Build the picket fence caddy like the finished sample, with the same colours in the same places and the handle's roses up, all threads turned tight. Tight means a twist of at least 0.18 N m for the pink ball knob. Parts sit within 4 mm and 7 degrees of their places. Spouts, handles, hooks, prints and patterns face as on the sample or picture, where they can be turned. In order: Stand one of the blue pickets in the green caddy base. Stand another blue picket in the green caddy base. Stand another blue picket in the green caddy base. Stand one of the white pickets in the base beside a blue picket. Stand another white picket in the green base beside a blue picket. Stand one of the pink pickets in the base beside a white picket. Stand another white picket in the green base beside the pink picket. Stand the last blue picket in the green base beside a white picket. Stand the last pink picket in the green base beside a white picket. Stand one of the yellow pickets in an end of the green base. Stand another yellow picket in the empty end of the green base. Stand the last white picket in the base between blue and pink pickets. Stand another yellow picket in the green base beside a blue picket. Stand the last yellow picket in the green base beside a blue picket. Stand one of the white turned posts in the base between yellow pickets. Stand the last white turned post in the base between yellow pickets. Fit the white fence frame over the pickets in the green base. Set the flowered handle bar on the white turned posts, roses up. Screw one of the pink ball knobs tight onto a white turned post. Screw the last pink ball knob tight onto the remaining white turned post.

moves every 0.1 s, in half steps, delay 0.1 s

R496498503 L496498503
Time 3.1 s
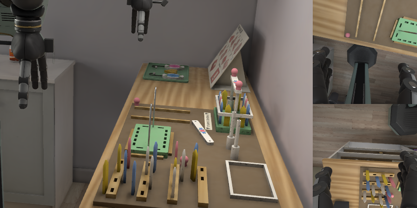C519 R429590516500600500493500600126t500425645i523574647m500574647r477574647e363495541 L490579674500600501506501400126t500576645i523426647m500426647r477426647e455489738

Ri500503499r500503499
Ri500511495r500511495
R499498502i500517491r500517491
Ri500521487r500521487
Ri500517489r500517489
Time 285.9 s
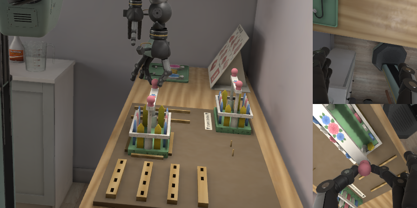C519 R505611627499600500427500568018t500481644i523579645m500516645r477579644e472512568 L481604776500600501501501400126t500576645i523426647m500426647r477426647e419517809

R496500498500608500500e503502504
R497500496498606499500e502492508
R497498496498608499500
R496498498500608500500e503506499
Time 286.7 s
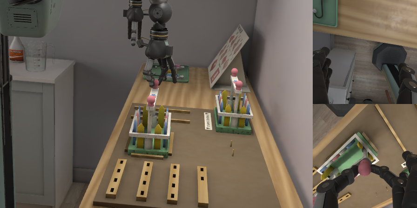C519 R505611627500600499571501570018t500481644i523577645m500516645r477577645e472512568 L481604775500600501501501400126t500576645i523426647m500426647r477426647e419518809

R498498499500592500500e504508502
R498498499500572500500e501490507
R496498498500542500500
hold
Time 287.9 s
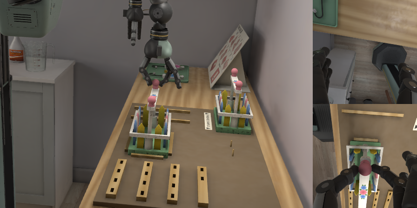C519 R506611627499600500600501509022t500479644i523577645m500519646r477577645e472512568 L481604775500600501501501400126t500576645i523426647m500426647r477426647e419518809

R498498499500428500500t500497500i500502499m500502500r500502499
R496498498500404500500t500494500i500510495m500505500r500509495
R496498500502394501500t500494500i500514493m500506500r500514492e498482508
R496498498502392501500i500518490m500505501r500514492
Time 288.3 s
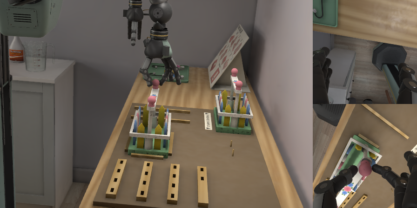C519 R505611627499600500578501562029t500476644i523582643m500522646r477582643e472510569 L481604776500600501501501400126t500576645i523426647m500426647r477426647e419518809

R498500499500394500500i500515490m500502501r500513492
R498500499500392500500i500511492r500510493e499482513
R496498498500390500500r500509493
R497498496500390500500t500500501i500504497
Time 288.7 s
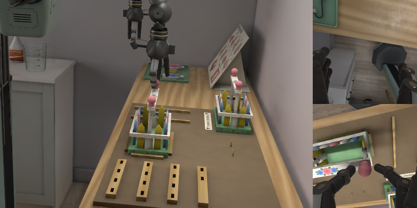C519 R505611627499600500510500600035t500473644i523600632m500525647r477597634e471506571 L481604775500600501501501400126t500576645i523426647m500426647r477426647e419518809

R497498496500390500500r500504496e501498503
R496498498502392501500r500502498
R497500496502392501500
R499500497500390500500e504506502
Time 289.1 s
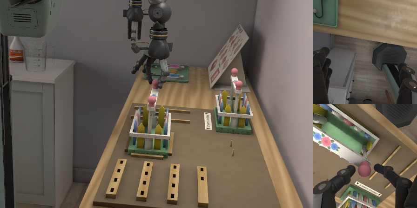C519 R505611627499600500434499575035t500472645i523602630m500525647r477602629e470504571 L481604775500600501501501400126t500576645i523426647m500426647r477426647e419518809

R496498498500392500500
R496498498500390500500
R499498497500392500500e504504502
R497500496500392500500
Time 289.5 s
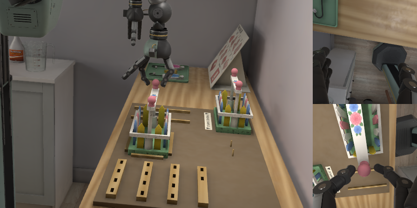C519 R505611627499600500400499504035t500473645i523602629m500525647r477602629e470503571 L481604775500600501501501400126t500576645i523426647m500426647r477426647e419518809

R497500496500392500500e502504501
R499498497500390500500e502504501
R499498497500392500500
R499498497500392500500e503500504
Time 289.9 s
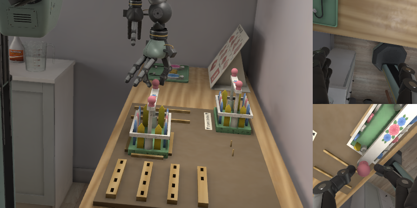C519 R505611627499600500429499430035t500473645i523602629m500525647r477602629e470504571 L481604775500600501501501400126t500576645i523426647m500426647r477426647e419518809

R496498498500392500500e504504502
R496500498500392500500
R499500497500392500500e504506502
R499498497500392500500
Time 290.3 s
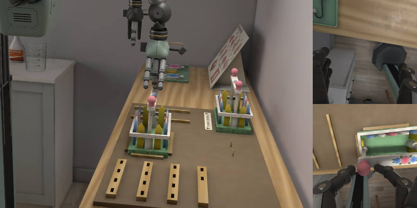C519 R505611627499600500501500400035t500473645i523602629m500525647r477602629e470503571 L481604775500600501501501400126t500576645i523426647m500426647r477426647e419517809

R499498497500390500500
R498498499500394500500
R498498499499408502500
R498498499499426502500
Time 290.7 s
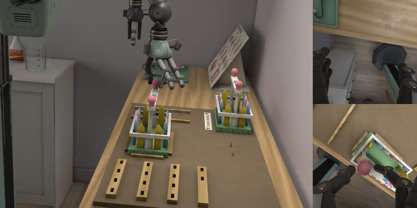C519 R505611627500600500572500431035t500473645i523602629m500525647r477602629e470502572 L481604775500600501501501400126t500576645i523426647m500426647r477426647e419517809

R498498499500458500500
hold
hold
hold
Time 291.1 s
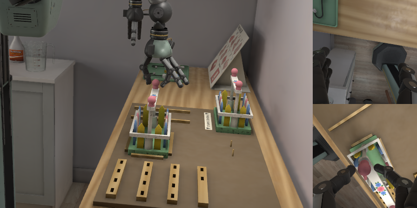C519 R506611627499600499588500452035t500473645i523602629m500525647r477602629e470500574 L481604776500600501501501400126t500576645i523426647m500426647r477426647e419517809

R497500496502502501500t500504500m500496500
R496500498502504501500t500506500m500495500
R498500499500506500500m500495500
R499498497500506500500t500506500m500495500
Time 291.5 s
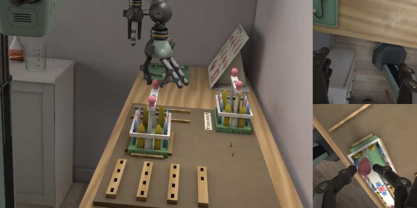C519 R505611627499600500587501451028t500476645i523602629m500522647r477602629e470501573 L481604775500600501501501400126t500576645i523426647m500426647r477426647e419517809

R497498496500508500500t500506500m500495500
R497498496501512498500t500501500m500495500
R497500496501524498500t500502499m500499500
R497500496500542500500t500510496i500498502m500486495r500498502
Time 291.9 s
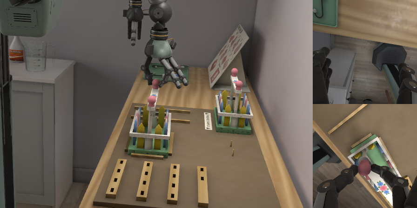C519 R505611627499600500583500444022t500479646i523602629m500518647r477602629e470501573 L481604776500600501501501400126t500576645i523426647m500426647r477426647e419517809

R498500499500572500500t500520492i500495504m500474487r500496504
R498498499500594500500t500526488i500494505m500465480r500494505e505516496
R496498498500604500500t500524489i500494505r500494505
R497498496498608499500t500524489i500494505r500494505
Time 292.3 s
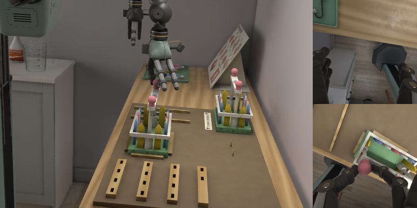C519 R505611627499600500539500408017t500481644i523598633m500516646r477598633e470504571 L481604775500600501501501400126t500576645i523426647m500426647r477426647e419517809

R497498496498608499500i500494505r500494505
R497498496501610498500i500493505r500493505e503516495
R497498496501610498500
R497498496498608499500
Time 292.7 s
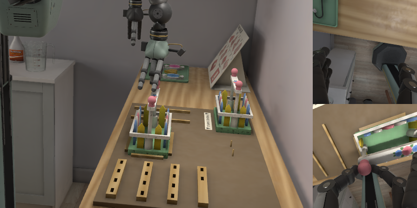C519 R505611627499600500460500408017t500482644i523591639m500516646r477591639e471508569 L481604776500600501501501400126t500576645i523426647m500426647r477426647e419517809

R496500495498608499500i500498501r500496502
R496500495500610500500e504516497
R496500495500608500500i500497501r500496502
R496502495500610500500i500496502r500495503e503504504
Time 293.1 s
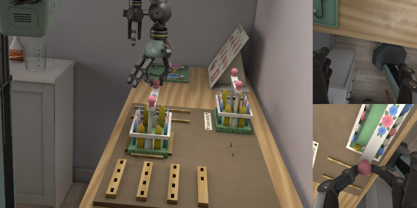C519 R506611627500600500406500465017t500482644i523588641m500516646r477586641e471512568 L481604776500600501501501400126t500576645i523426647m500426647r477426647e419517809

R494502494500610500500i500495502r500495503e502496505
R494500494500608500500i500494503e503502504
R494502494499608502500e504512500
R496502495499606502500i500495502e503500506
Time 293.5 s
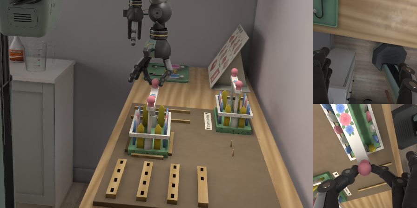C519 R505611628500600500410500544017t500482644i523582643m500516646r477581644e471512567 L481604776500600501501501400126t500576645i523426647m500426647r477426647e419517809

R496500495500608500500e502496505
R494500494498608499500
R494500494500608500500e503502504
R496500495500610500500e502496505
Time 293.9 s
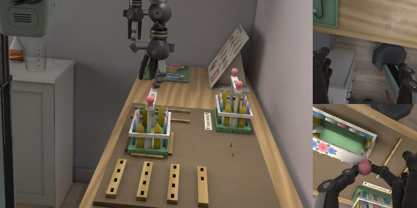C519 R505611627500600500470500595017t500482644i523577645m500516646r477581644e472513567 L481604776500600501501501400126t500576645i523426647m500426647r477426647e419518809

R496500498500608500500
R496500498500606500500e504506502
R498498499500608500500e501490507
R498498499500608500500
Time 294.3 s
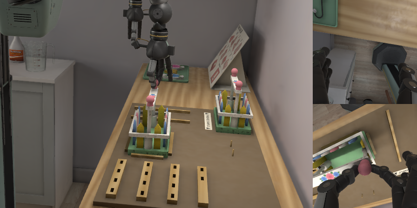C519 R506611627499600500548501588017t500482644i523577645m500516646r477581645e472513567 L481604775500600501501501400126t500576645i523426647m500426647r477426647e419518809

R496498500500606500500e503510499
R496498498498604499500
R498498499499594497500e503498504
R497498501501574498500e501488507
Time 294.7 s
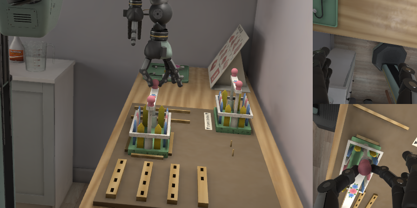C519 R506612627499600499596501528017t500482644i523577645m500516646r477581645e472514567 L481604775500600501501501400126t500576645i523426647m500426647r477426647e419518809

R497496501500544500500
hold
R497496501
hold
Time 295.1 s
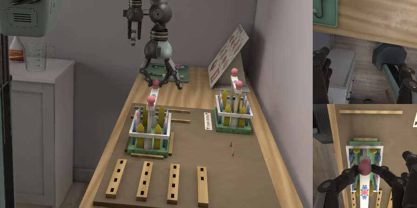C519 R506612627499600499600501501017t500482644i523577645m500516646r477581645e472513568 L481604775500600501501501400126t500576645i523426647m500426647r477426647e419517809

Rt500520491m500469483r500500499
Rt500509496m500485494r500500499
R497496501500496500500t500499500m500499500r500501500
R497496501500494500500m500501500r500501500
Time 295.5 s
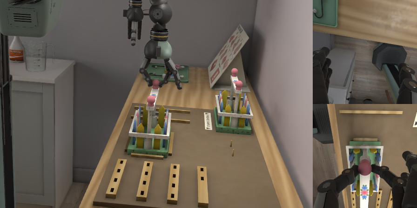C519 R506612627499600499600501502018t500482644i523577645m500517646r477580644e472513568 L481604775500600501501501400126t500576645i523426647m500426647r477426647e419517809

R498496499500492500500
R498498499500480500500t500499500
R498498499500464500500t500498500i500502499m500501500r500501500
R496498498502438501500t500494500i500506497m500505500r500505497e499488506
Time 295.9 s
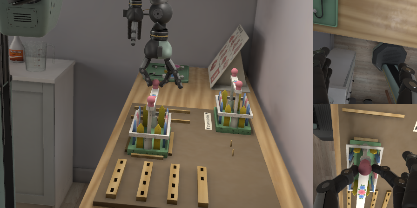C519 R506611627499600499599501513022t500479645i523577645m500520647r477581644e472512568 L481604775500600501501501400126t500576645i523426647m500426647r477426647e419517809

R496498498502410501500t500492500i500515492m500507500r500511493
R496498498500396500500t500494500i500517490r500510493
R496498498500392500500t500497500m500503500r500512492e499482511
R496500498500390500500i500510493r500512491
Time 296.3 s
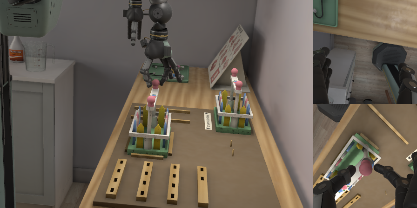C519 R505611627499600499570501572035t500473645i523592637m500526647r477591638e471509569 L481604775500600501501501400126t500576645i523426647m500426647r477426647e419517809

R498500499500390500500i500508494m500499500e499482511
R498498499502390501500i500506495r500506495
R496498498501392503500i500504497e498480512
R496500498500392500500e501492507
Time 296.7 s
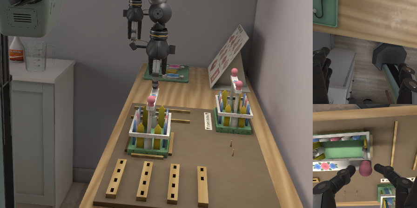C519 R505611627499600500496500600035t500473645i523601631m500525647r477602630e471505571 L481604776500600501501501400126t500576645i523426647m500426647r477426647e419518809

R496500498500390500500
R497498496500392500500
R497498496500392500500e502508496
R497498496500392500500
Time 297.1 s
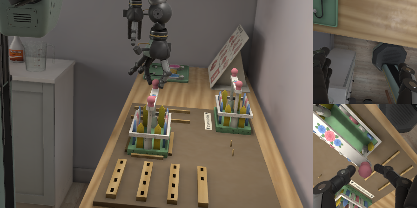C519 R505611627499600500424500566035t500473645i523603629m500525647r477602629e470503572 L481604775500600501501501400126t500576645i523426647m500426647r477426647e419518809

R497500496500390500500
R498498499500392500500e504504502
R497498496500392500500
R499500497500392500500
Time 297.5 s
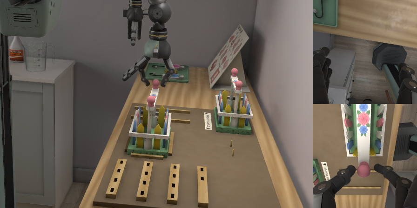C519 R505611627499600500401499490035t500473645i523603629m500525647r477602629e470504571 L481604776500600501501501400126t500576645i523426647m500426647r477426647e419517809

R499498497500392500500e502506501
R499498497499390502500
R497500496499392502500
R498498499500390500500e504504502
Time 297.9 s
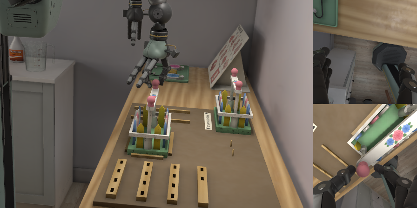C519 R505611627499600499439499421035t500473645i523603629m500525647r477602629e470504571 L481604775500600501501501400126t500576645i523426647m500426647r477426647e419518809

R496498498502390501500
R499500497502392501500e503506499
R499498497500390500500e502504501
R499498497500390500500
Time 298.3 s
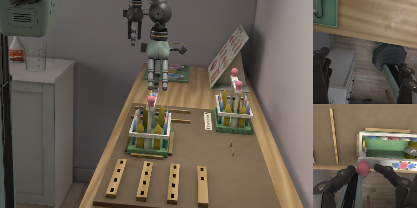C519 R505611627499600500516500401035t500473645i523603629m500525647r477602629e470504571 L481604775500600501501501400126t500576645i523426647m500426647r477426647e419517809

R498498499500392500500
R498498499500402500500
R498500499500418500500
R498500499500448500500
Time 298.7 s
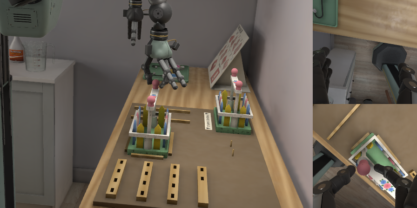C519 R506611627500600500579500439035t500473645i523603629m500525647r477602629e470502572 L481604776500600501501501400126t500576645i523426647m500426647r477426647e419518809

R496498498500480500500
hold
hold
R498498499500502500500m500499500
R498498499500504500500t500504500m500496500
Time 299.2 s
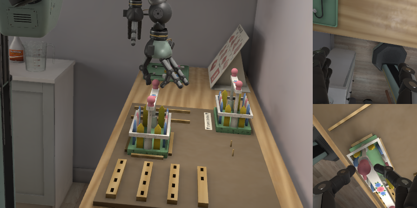C519 R505611627500600499588500452035t500473645i523603629m500525647r477602629e470501573 L481604775500600501501501400126t500576645i523426647m500426647r477426647e419518809

R498500499500506500500t500505500m500495500
R498500499500506500500m500495500
R498498499500506500500t500505500m500495500
R498498499500510500500t500505500m500495500
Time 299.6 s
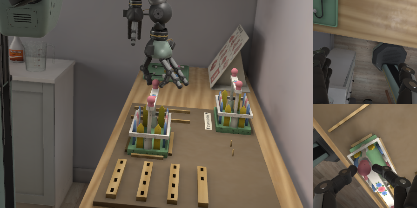C519 R506611627499600499586500449027t500476645i523603629m500521647r477602629e470501573 L481604776500600501501501400126t500576645i523426647m500426647r477426647e419518809

R498498499500526500500t500502500m500495500
R499498497501544498500m500499500e502506496
R497500496501570498500t500509497i500498501m500486495r500499501
R496500495500594500500t500518493i500496504m500474487r500496504
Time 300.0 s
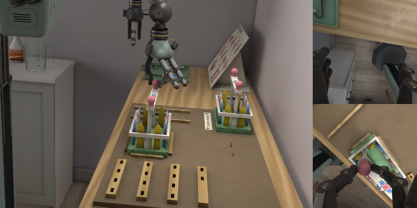C519 R506611627499600499575500434022t500478645i523603629m500518647r477602629e470502573 L481604776500600501501501400126t500576645i523426647m500426647r477426647e419518809

R497500496500608500500t500525489i500494505m500466481r500493506
R496498498501608498500i500494505r500493506e502516492
R496498498501606498500t500524489i500494505m500467481r500493505
R496498498500608500500i500494505r500493505
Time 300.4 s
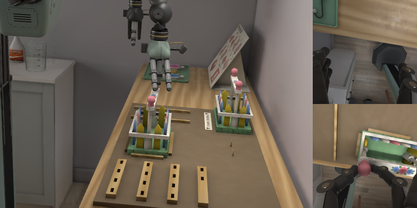C519 R506611627499600500510500400018t500480644i523597634m500516646r477597634e471506570 L481604775500600501501501400126t500576645i523426647m500426647r477426647e419518809

R496498498500608500500i500493505
R496498498498608499500r500493504e505516498
R496498498498610499500
R496498498500608500500i500497502r500495503
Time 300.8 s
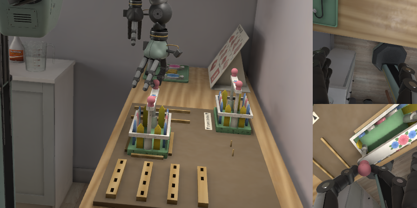C519 R505611627499600500435499424018t500481644i523590639m500516646r477590639e472510569 L481604775500600501501501400126t500576645i523426647m500426647r477426647e419518809

R496498498501606498500i500497502r500494503e501514494
R496498498499608497500e501498503
R496498498498608499500e502492508
R496498498500608500500r500496502
